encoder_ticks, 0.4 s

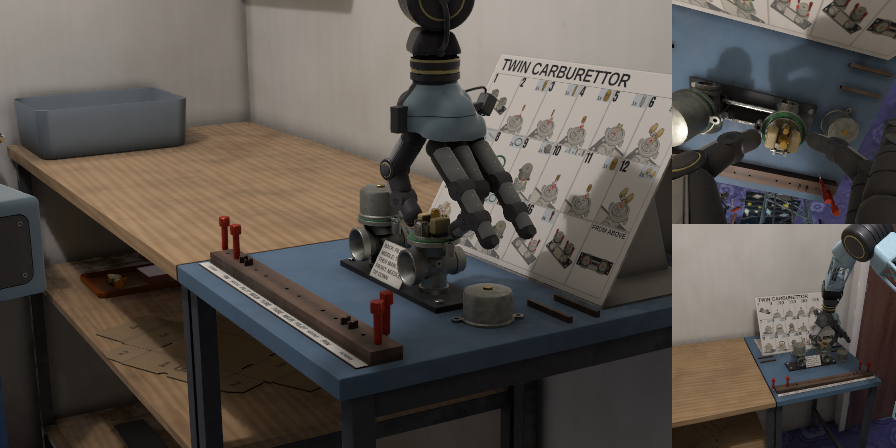R joints -34 50 -44 100 46 50 58, 746 38 897, 1 2 -100, -1 -100 -2, 58, tips 0 -41 165, 30 125 157, 0 40 168, -30 124 157. Torso joints 510. Base. Camera -172 -953 1232, 59 77 -24, 79 -62 -3
1666,2613,1545,3186,2575,2613,2712,58,0,-41,165,30,125,157,0,40,168,-30,124,157,510,0,0,2048

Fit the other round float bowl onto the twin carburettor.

1687,2572,1530,3189,2531,2639,2617,65,0,-45,172,30,125,156,0,44,175,-30,124,157,510,0,0,2048
